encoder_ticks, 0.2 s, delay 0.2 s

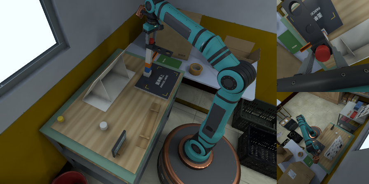R joints 26 2 82 0 97 -4, 605 -261 337, 0 0 -100, 38 93 0, 48. Base. Camera 297 618 959, 25 -58 -78, -90 -43 4
2339,2066,2976,2045,3149,2008,48,0,0,2048

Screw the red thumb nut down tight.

2339,2064,2978,2047,3145,1316,48,0,0,2048
